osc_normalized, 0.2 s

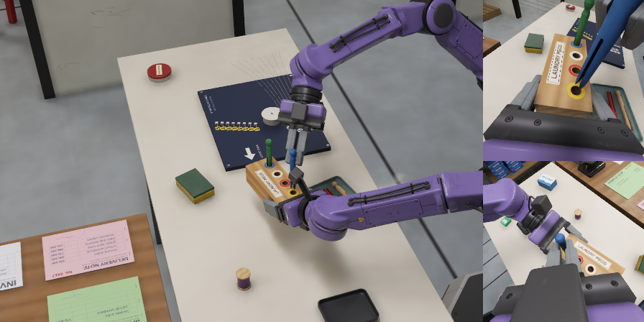R 675 -41 214, 38 63 -67, 85 -52 0, 11. L 698 -38 104, 21 -86 -47, -97 -23 -1, 74. Camera 1052 1224 1345, -15 -74 -65, -97 24 -5

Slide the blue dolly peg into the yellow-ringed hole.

[0.000, 0.006, -0.022, 0.001, 0.015, 0.001, 1.00, 0.000, 0.000, 0.000, 0.000, 0.000, 0.000, -0.36]
